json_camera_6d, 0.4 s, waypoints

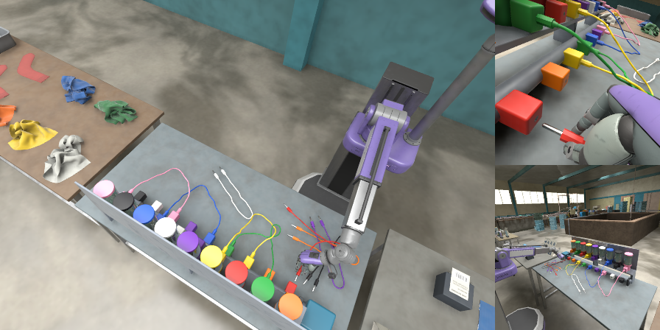R 236 474 1211, -25 79 55, -87 -43 23, 0, tips 15 39 123, 16 63 122, 7 33 70, -8 29 63, -18 31 56. Base. Camera 1309, 6 -56 -83
{"arm": {"position": [0.236, 0.474, 1.211], "rotation": [-0.418, 0.427, -0.802, -0.874, -0.430, 0.226], "gripper": 0.000, "thumb": [0.015, 0.039, 0.123], "index": [0.016, 0.063, 0.122], "middle": [0.007, 0.033, 0.070], "ring": [-0.008, 0.029, 0.063], "little": [-0.018, 0.031, 0.056]}, "base": [0.000, 0.000, 0.000]}

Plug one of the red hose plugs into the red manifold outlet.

{"arm": {"position": [0.231, 0.473, 1.211], "rotation": [-0.412, 0.431, -0.803, -0.877, -0.426, 0.222], "gripper": 0.000, "thumb": [0.018, 0.059, 0.114], "index": [0.018, 0.047, 0.118], "middle": [0.007, 0.033, 0.069], "ring": [-0.009, 0.029, 0.062], "little": [-0.016, 0.031, 0.057]}, "base": [0.000, 0.000, 0.000]}
